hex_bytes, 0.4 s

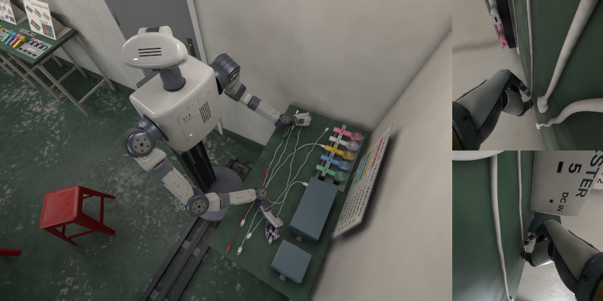R 81 1203 198, -28 57 -77, 93 -5 -37, 3, tips 14 33 124, 16 59 125, 6 44 68, -10 40 60, -21 40 54. L 359 1203 904, 35 53 77, -92 5 38, 0, tips 11 -35 124, 16 -56 125, 7 -44 69, -10 -40 61, -21 -40 55. Base. Camera 1214, -10 86 50, 99 11 0

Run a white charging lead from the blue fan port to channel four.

800800800800800800FFF80481F7F18047DA7F38018027D780180B7EF7FA8177D87F88017F8800800800FFF80A8178107F27D78158017FE7CF8027F37CD7F37F27D5800800800
